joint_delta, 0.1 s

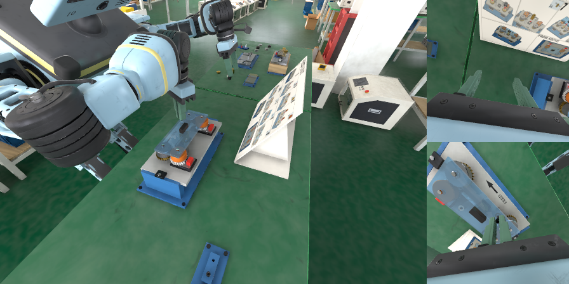R joints 132 16 -85 109 -77 94 -148, 408 -10 167, 0 0 -100, -88 48 0, 8. L joints 121 68 -67 121 -93 98 53, 478 328 197, 31 0 -95, 1 -100 0, 68. Torso joints 348. Base. Camera 683 -446 533, -25 68 -69, 93 36 2

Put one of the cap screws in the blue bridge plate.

R495498495500497500501492 B500500500
